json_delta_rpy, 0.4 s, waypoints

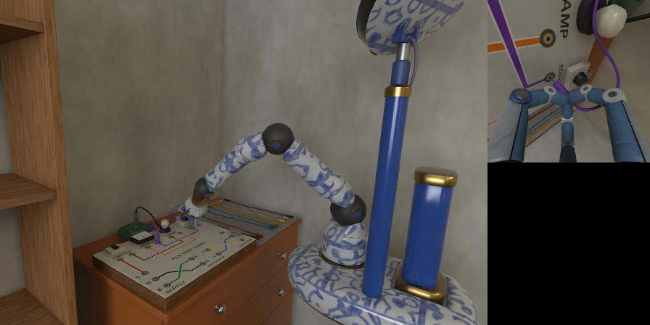R 661 118 989, 62 -35 -70, 61 -34 72, 1, tips 0 -9 130, 8 2 133, -8 2 133. Base. Camera -158 940 1439, 55 -81 -18, -82 -57 4

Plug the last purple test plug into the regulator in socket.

{"arm": {"position": {"x": 1.3, "y": -4.1, "z": -8.6}, "rotation": {"roll": -0.1, "pitch": 0.0, "yaw": -0.5}, "grip": 0.00, "thumb": {"thumb_x": 0.0, "thumb_y": 1.3, "thumb_z": -0.4}, "index": {"index_x": -8.6, "index_y": -2.8, "index_z": -5.5}, "middle": {"middle_x": 9.0, "middle_y": -2.0, "middle_z": -5.7}}, "base": {"forward": 0.1, "left": -0.1, "turn_left": 0.0}}
